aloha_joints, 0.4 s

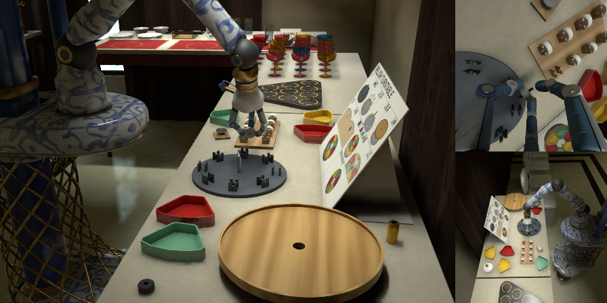R joints 8 41 4 100 26 44 -53, 542 43 85, 1 34 -94, 88 45 17, 28, tips 0 -24 146, 15 8 143, -21 14 146. Torso joints 514. Base. Camera 715 -1252 574, -17 90 -39, 98 17 -2
[0.142, 0.707, 0.069, 1.742, 0.449, 0.767, -0.927, 0.20, 0.000, -0.024, 0.146, 0.015, 0.008, 0.143, -0.021, 0.014, 0.146, 0.514, 0.000, 0.000, 0.000]

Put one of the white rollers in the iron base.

[0.207, 0.737, 0.070, 1.769, 0.459, 0.742, -1.015, 0.09, 0.000, -0.017, 0.144, 0.015, 0.008, 0.143, -0.015, 0.005, 0.143, 0.514, 0.000, 0.000, 0.000]
